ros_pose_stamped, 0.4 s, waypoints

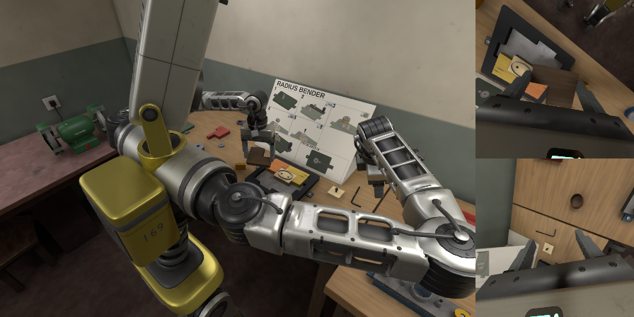R 463 -332 185, 39 -11 -91, -81 -51 -29, 78. L 409 48 115, -5 -8 -100, -38 92 -5, 88. Base. Camera -163 -442 702, 54 57 -62, 69 -72 -6
right_pose: {position: {x: 0.4629, y: -0.3321, z: 0.1847}, orientation: {x: -0.844, y: 0.494, z: -0.202, w: 0.055}}
right_gripper: {position: 0.0780}
left_pose: {position: {x: 0.4095, y: 0.0482, z: 0.1146}, orientation: {x: 0.194, y: -0.980, z: 0.034, w: 0.033}}
left_gripper: {position: 0.0880}
base: {forward: 0.0000, left: 0.0000, turn_left: 0.000}

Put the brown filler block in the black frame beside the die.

right_pose: {position: {x: 0.4631, y: -0.3319, z: 0.1844}, orientation: {x: -0.843, y: 0.495, z: -0.202, w: 0.055}}
left_pose: {position: {x: 0.4115, y: 0.0310, z: 0.1096}, orientation: {x: 0.083, y: -0.988, z: 0.009, w: 0.134}}
left_gripper: {position: 0.0750}
base: {forward: 0.0001, left: -0.0001, turn_left: 0.000}
